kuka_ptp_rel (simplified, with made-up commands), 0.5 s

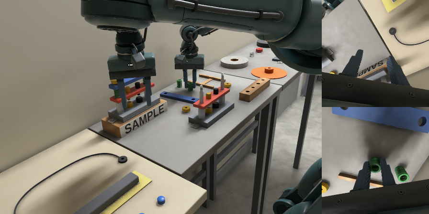R joints 85 18 -109 64 -85 70 -74, 560 -119 25, 0 0 -100, 87 49 0, 21. L joints 116 58 -124 109 -81 75 1, 430 289 152, 0 0 -100, 71 71 0, 51. Torso joints 442. Base. Camera -59 717 456, 61 -65 -45, -75 -66 -7

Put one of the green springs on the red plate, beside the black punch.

R: PTP_REL {A1 8.59, A2 4.91, A3 -0.41, A4 17.24, A5 1.49, A6 3.20, A7 10.91}
R: GRIP(0.0)
